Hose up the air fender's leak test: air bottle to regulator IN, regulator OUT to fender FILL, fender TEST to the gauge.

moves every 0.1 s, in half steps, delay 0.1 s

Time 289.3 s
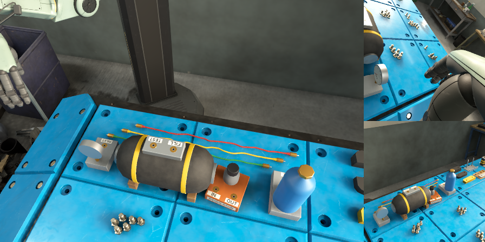C553 R369652407500600500540500408115t519487648i527625649m505626650r484626645e404632491

hold
B500500502
B500500507
B500500514
B500500522
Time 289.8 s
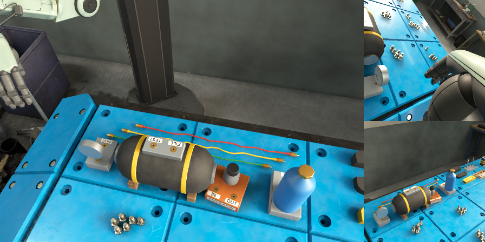C553 R371652406500600500541500409115t519487648i527625649m505626650r484626645e404632490

R503500499 B500500529
B500500535
R503500499 B500500541
R503498499 B500500546
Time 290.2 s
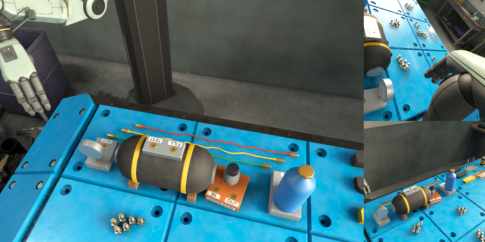C553 R388652399500600500550500413115t519487648i527625649m505626650r484626645e412632487

B500500551
B500500555
R502500501 B500500559
R502500501 B500500562
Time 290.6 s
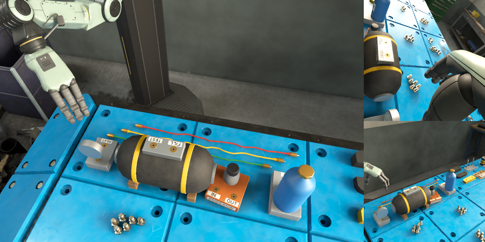C553 R417652390500600500563500422115t519487648i527625649m505626650r484626645e426632481

B500500564
B500500566
R501500501 B500500567
B500500567
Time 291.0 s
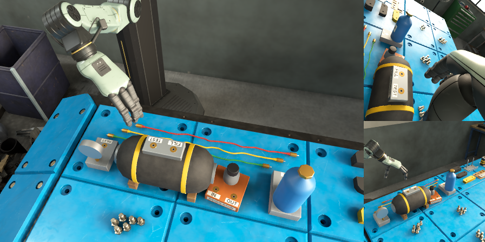C553 R454652387500600500577500437115t519487648i527625649m505626650r484626645e444632478

B500500566
B500500564
B500500562
B500500559
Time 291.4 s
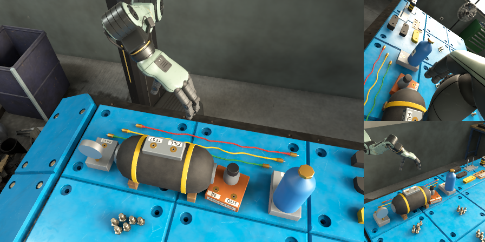C553 R492652391500600500589500453115t519487648i527625649m505626650r484626645e464632478

B500500556
B500500551
B500500546
B500500541
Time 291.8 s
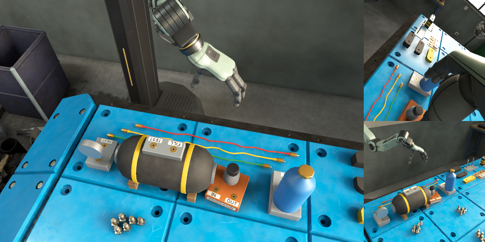C553 R522652400500600500595500469115t519487648i527625649m505626650r484626645e480632482

R498498499 B500500535
B500500528
B500500521
R498500500 B500500515
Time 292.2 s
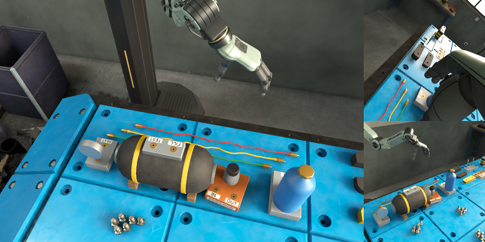C553 R539652408500600500598500479115t519487648i527625649m505626650r484626645e490632485

R496500499 B500500508
R498500498 B502500502
B507500500
B516500499
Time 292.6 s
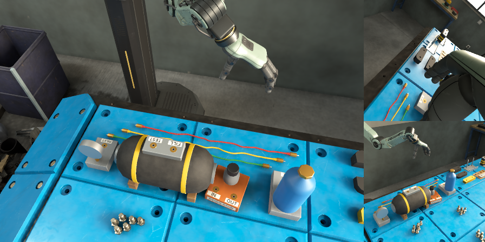C553 R542652410500600500598500481115t519487648i527625649m505626650r484626645e493632486

B524500499
B532500500
B538500500
B545500500
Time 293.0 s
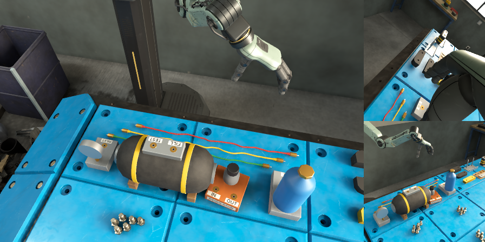C553 R554652407500600500598500481115t519487648i527625649m505626650r484626645e502632484

B550500500
B554500500
B557500500
B560500500
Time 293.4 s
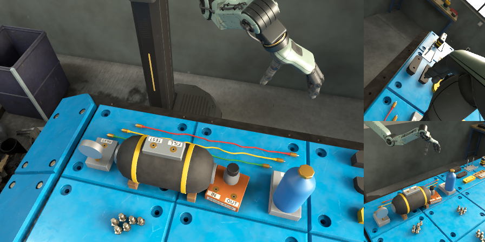C553 R576652403500600500598500481115t519487648i527625649m505626650r484626645e524632480

B561500500
B561500500
B560500500
B558500500
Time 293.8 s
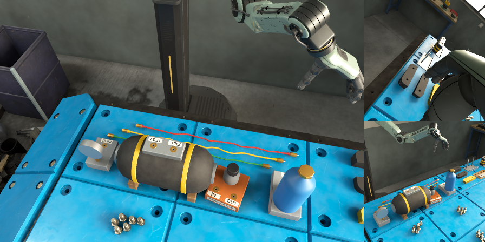C553 R603652398500600500598500481115t519487648i527625649m505626650r484626645e550632475

B554500500
B549500500
B544500500
B539500500
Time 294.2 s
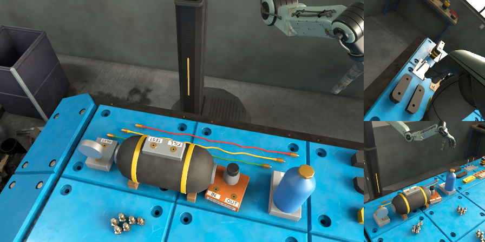C553 R626653393500600500598500481115t519487648i527625649m505626650r484626645e574632470

B532500500
B524500500
B516500500
B508500500
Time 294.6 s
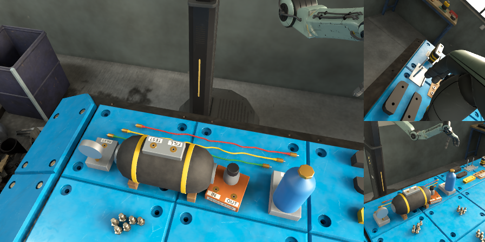C553 R639653391500600500598500481115t519487648i527625649m505626650r484626645e588632467

B502500498
B500500494
B500500489
B500500484
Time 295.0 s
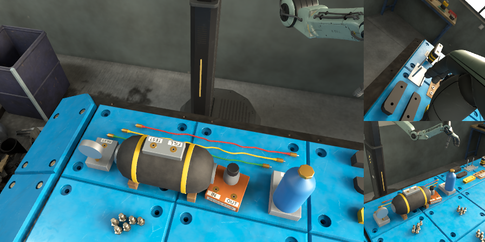C553 R638652390500600500598500480115t519487648i527625649m505626650r484626645e590632467

B500500478
R498500500 B500500473
B500500468
B500500463
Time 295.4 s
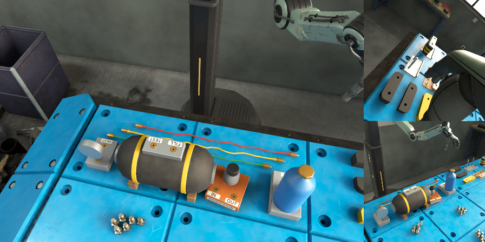C553 R626652384500600500596500473115t519487648i527625649m505626650r484626645e584632464

B500500458
R500500500 B500500455
B500500451
R497500499 B500500447
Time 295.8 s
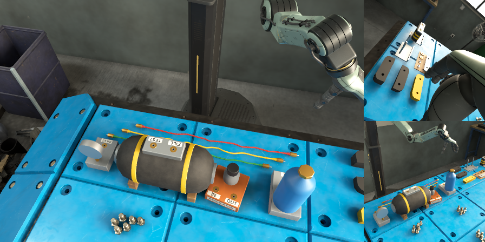C553 R602652375500600500592500460115t519487648i527625649m505626650r484626645e572632461

B500500443
B500500440
B500500438
B500500436
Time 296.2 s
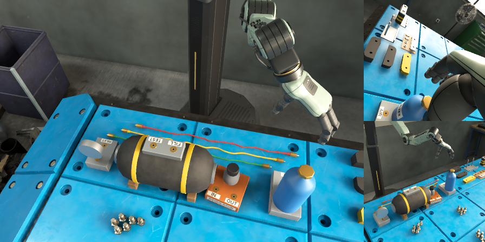C553 R569652369500600500583500444115t519487648i527625649m505626650r484626645e556631458

B500500434
B500500433
B500500432
B500500431
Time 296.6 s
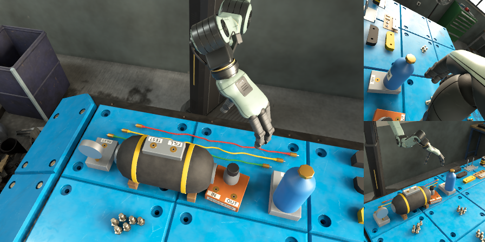C553 R531652369500600500570500429115t519487648i527625649m505626650r484626645e536631459

B500500431
B500500432
B500500433
B500500433
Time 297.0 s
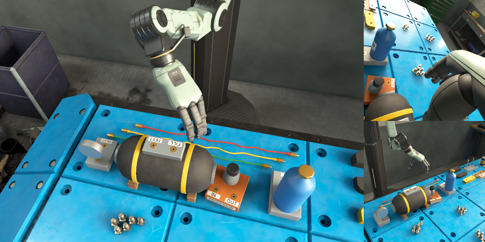C553 R492652377500600500553500415115t519487648i527625649m505626650r484626645e517631464

B500500435
B500500437
B500500440
B500500442
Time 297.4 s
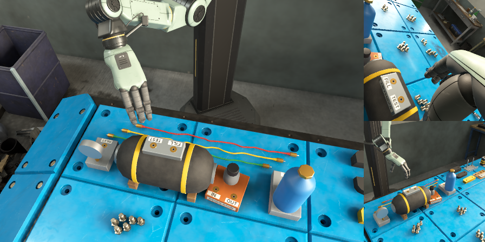C553 R458652392500600500535500406115t519487648i527625649m505626650r484626645e499631473

B500500445
B500500449
B500500453
B500500457
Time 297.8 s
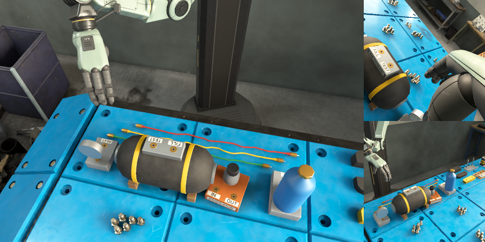C553 R433652410500600500519500402115t519487648i527625649m505626650r484626645e486631483

B500500462
R502498498 B500500466
B500500471
B500500476
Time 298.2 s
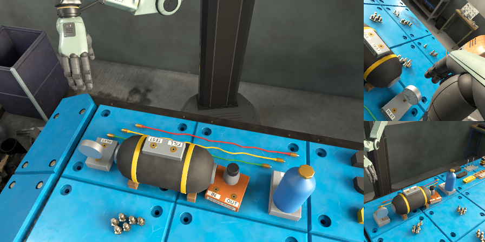C553 R417652424500600500508500400115t519487648i527625649m505626650r484626645e478631491

R502500500 B500500481
B500500486
R502500498 B500500492
hold
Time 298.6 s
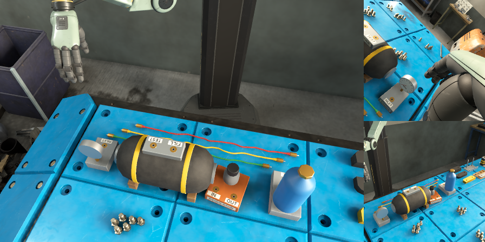C553 R411652431500600500503500400115t519487648i527625649m505626650r484626645e475632496

R502500498
hold
hold
hold
R510500492502502500500t500502501i500498501m500498500r500498500
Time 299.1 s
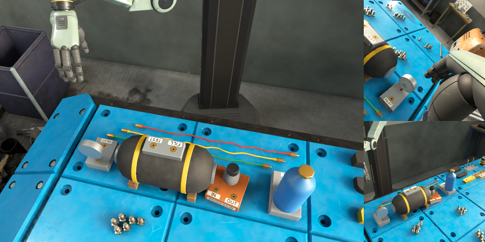C553 R411652431500600500502500400115t519487648i527625649m505626650r484626645e474632496

R525500479506502500500t500505501i500495501m500494500r500495500
R547500462512504502500t500508501i500492501m500491500r500491500
R568500448516508505500t500510501i500490500m500490500r500490500
R584500437518510505500t500511500i500490500m500490500r500489500
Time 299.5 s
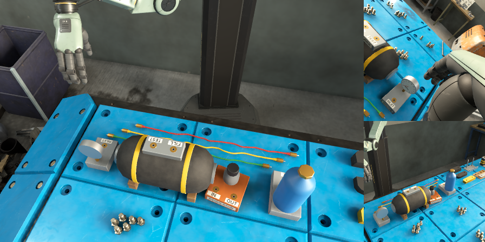C553 R416652427499600505500505400108t520492649i527619650m505620650r484621645e477633492

R592500429518512507500t500511500i500490500m500489500r500489500
R598500429516512509500t500510500i500491500m500490500r500490500
R600500433514512510500t500510500i500494500m500496500r500495500
R600498433512514512500t500499500i500501500r500499500
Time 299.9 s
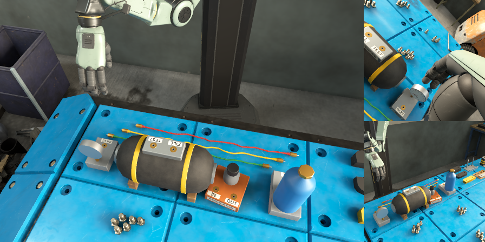C553 R436653413495598518491517402082t520506649i527606650m505607650r484607645e490638480

R602500435508514514500t500500499i500500499m500498500r500499500
R602500437503512516500t500508500i500495500m500496500
R604500442499514516500t501526497i500485499m500492499
R604498444495514518500t500501500i500499500m500499500r500499500
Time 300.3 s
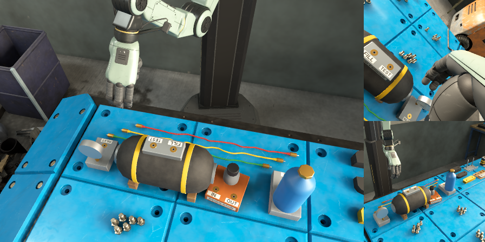C553 R458652399487596525478521405075t520510649i527604650m505604650r484605645e506642470

R606500446493512518500t500491500i500504500
R606500446489512518500
R606500448487512516500
R604500452488508512500m500501500
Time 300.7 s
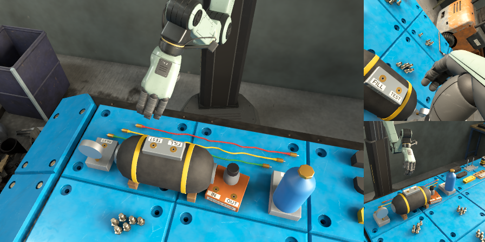C553 R481652386476595521466512407072t520511649i527602650m505602650r484604645e524647466

R606502454490506510500
R606502456492504508500
R606500456494502504500
R606500458
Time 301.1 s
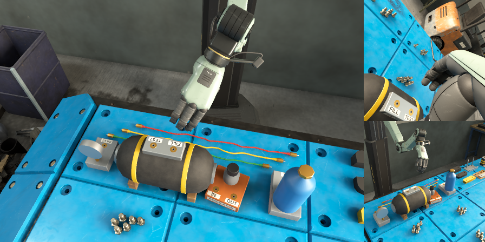C553 R504652375470594515460502408075t520509649i527603650m505603650r484604645e540649463

R605500462498500500500
R597500467
R585500473500500500500
R561500482
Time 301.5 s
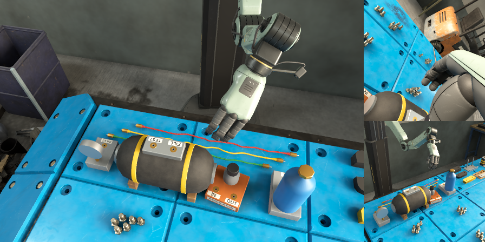C553 R527652367469594514459500409075t520509649i527603650m505603650r484604645e552645459

R534500489
R514500496
hold
R500500500
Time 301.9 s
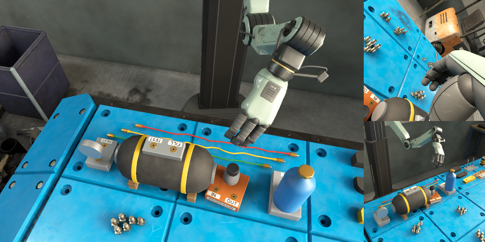C553 R536652364469594514459500409075t520509649i527603650m505603650r484604645e557643457

hold
hold
R500506500
R500514500e500516500
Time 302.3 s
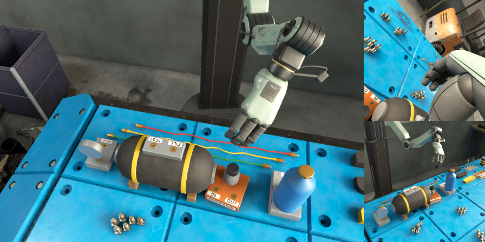C553 R536652364469594514459500409075t520509649i527603650m505603650r484604645e557643457

R498526500e500528500
R500534500e500536500
R500542500e500542502
R500552500e500548504
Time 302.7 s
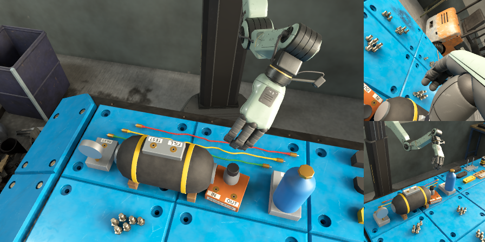C553 R536658364469594514459500409075t520509649i527603650m505603650r484604645e557648457

R500552500e500548504
R500544500e500544502
R500538500e500542500
R500538500e500542500
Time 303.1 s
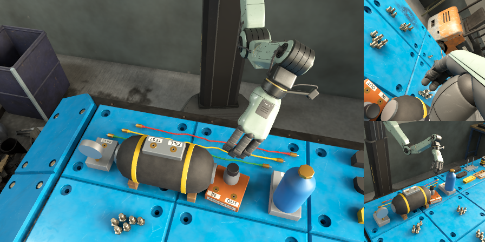C553 R536669364469594514459500409075t520509649i527603650m505603650r484604645e557659458

R500542500e500542500
R500542500e500542502
R500540500e500540500
R500540500e500540500
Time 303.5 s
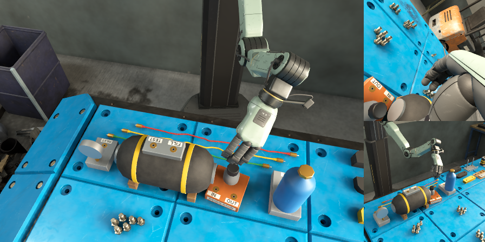C553 R536678364469594514459500409075t520509649i527603650m505603650r484604645e557668458

R500540500e500542502
R500540500e500542502
R500540500e500542500
R500542500e500544500
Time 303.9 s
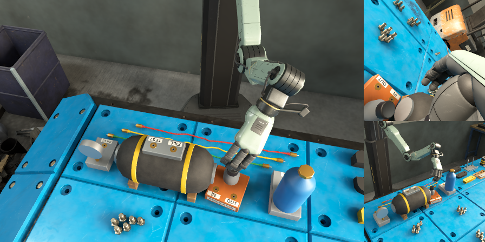C553 R536687364469594514459500409075t520509649i527603650m505603650r484604645e557677458

R500542500e500544500
R500542500e500544502
R500542500e500542502
R500540500e500540502
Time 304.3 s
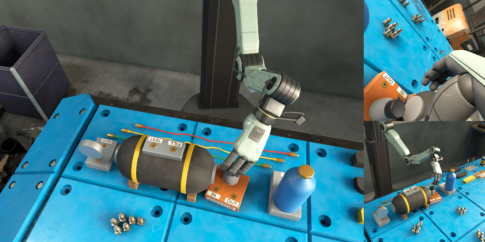C553 R536697364469594514459500409075t520509649i527603650m505603650r484604645e557687458

R500536500e500538500
R500528500e500536498
R500518500e500528496
R500508500
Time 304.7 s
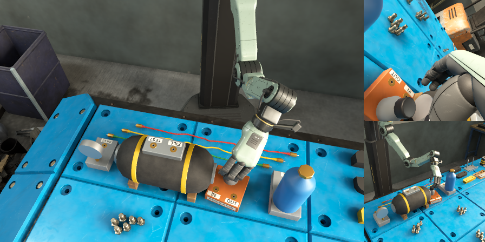C553 R536705364469594514459500409075t520509649i527603650m505603650r484604645e557695458

hold
hold
hold
hold
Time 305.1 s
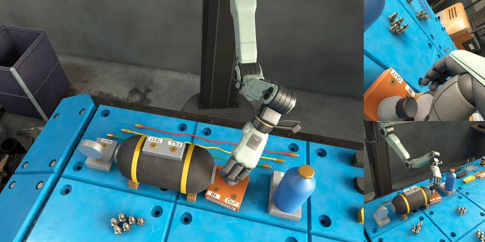C553 R536706364469594514459500409075t520509649i527603650m505603650r484604645e557696457

R500512502
R500526504
R500542506
R500554506
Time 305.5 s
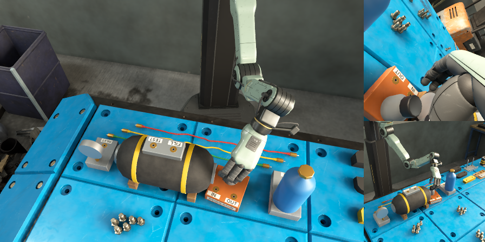C553 R536709364469594514459500409075t520509649i527603650m505603650r484604645e557698458

R500560506
R500556502
R500552502
R500544500
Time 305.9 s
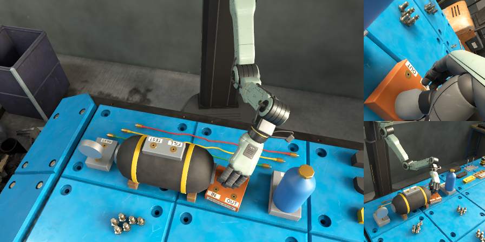C553 R536722365469594514459500409075t520509649i527603650m505603650r484604645e556703463

R500534500
R500520500
hold
R500502500
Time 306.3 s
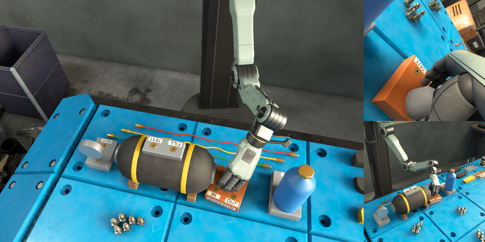C553 R536728365469594514459500409075t520509649i527603650m505603650r484604645e556705466

Rt500502500i500498500m500498500r500498500
Rt500506500i500495500m500495500r500495500
Rr500495500
Rt500505500i500495500m500495500r500495500
Rt500504500i500495500m500495500r500495500
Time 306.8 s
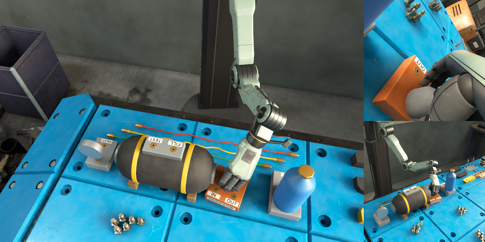C553 R536728365469594514459500409065t520514649i527598650m505599650r484599645e556705466

Rt500504500i500495500m500495500r500495500
Rt500504500i500495500m500495500r500495500
Rt500504500i500495500m500495500r500495500
Rt499504500i500495500m500495500r500495500
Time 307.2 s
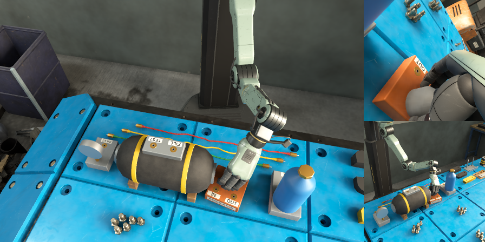C553 R536728365469594514459500409055t520518649i527592650m505593650r484593645e556705466

Rt499504500i500495500m500495500r500495500
Rt499500500i500499500m500499500r500495500
Rt501517497i500491498m500496498r500496500
Rt503535491i500481495m500491497
